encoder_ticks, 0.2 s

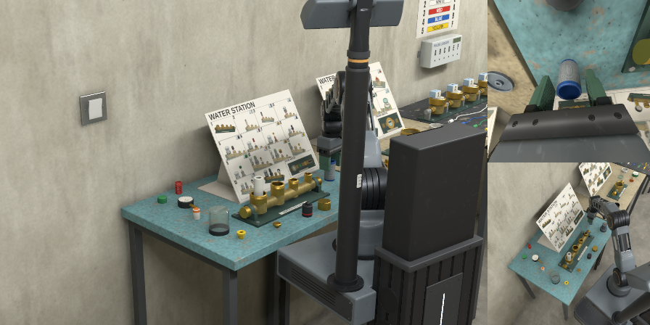R joints 32 41 82 0 57 -47, 516 -280 56, 0 0 -100, -26 96 0, 53. Torso joints 481. Camera -1162 1212 885, 78 -53 -35, -56 -83 0
2407,2516,2979,2050,2697,1513,53,481

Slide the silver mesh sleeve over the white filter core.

2408,2517,2980,2050,2693,1512,31,481
